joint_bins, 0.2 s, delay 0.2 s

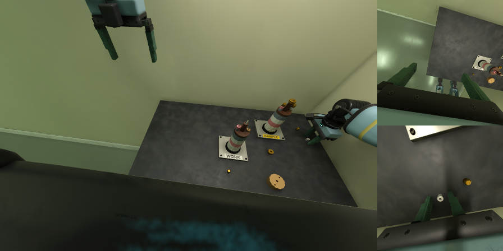R joints 86 50 -86 45 -91 74 -95, 543 -547 15, 0 0 -100, 100 -1 0, 38. L joints 142 36 -107 86 119 -98 48, 484 217 395, 0 0 -100, 0 -100 0, 110. Torso joints 488. Base. Camera 127 10 555, 61 8 -79, 13 -99 0

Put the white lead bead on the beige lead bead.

128 128 128 127 128 128 128 0 128 128 128 128 128 128 128 255 128 128 128 128
